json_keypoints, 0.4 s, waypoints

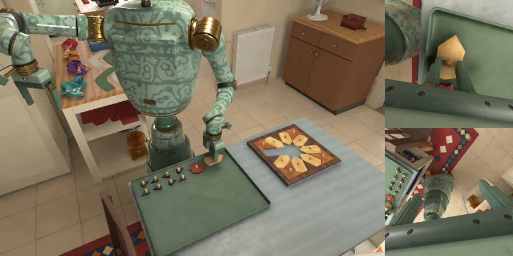R 424 -249 1200, 1 0 -100, 0 -100 0, 110. L 195 305 833, -1 0 -100, 77 64 -1, 27. Base. Camera 998 463 1670, -74 -23 -63, -26 96 -5
{"right": {"points": [423.0, -248.6, 1320.5, 423.8, -184.0, 1200.3, 423.9, -314.0, 1200.7]}, "left": {"points": [195.8, 305.0, 952.5, 213.1, 319.8, 832.4, 177.2, 289.6, 832.6]}, "base": [0.0, 0.0, 0.000]}

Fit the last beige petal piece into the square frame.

{"right": {"points": [422.9, -248.4, 1320.6, 423.6, -183.8, 1200.4, 423.7, -313.8, 1200.9]}, "left": {"points": [196.2, 304.1, 950.7, 202.3, 311.0, 830.7, 187.0, 298.2, 830.8]}, "base": [-0.1, 0.0, 0.000]}
